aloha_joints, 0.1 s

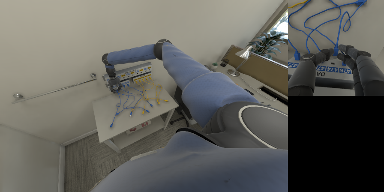R joints 82 22 -101 77 -73 -6 50, 872 -94 157, 4 1 -100, -7 100 0, 9, tips 0 -17 176, 15 16 178, -15 14 178. Torso joints 890. Base. Head -27 51. Camera 127 -40 920, 56 -28 -78, -45 -89 0
[1.436, 0.390, -1.770, 1.337, -1.270, -0.096, 0.874, 0.06, 0.000, -0.017, 0.176, 0.015, 0.016, 0.178, -0.015, 0.014, 0.178, 0.890, 0.000, 0.000, 0.000, -0.470, 0.889]

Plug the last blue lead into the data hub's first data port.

[1.423, 0.364, -1.779, 1.263, -1.250, -0.092, 0.828, 0.00, 0.000, -0.006, 0.172, 0.015, 0.005, 0.174, -0.015, 0.005, 0.175, 0.890, 0.000, 0.000, -0.001, -0.469, 0.889]
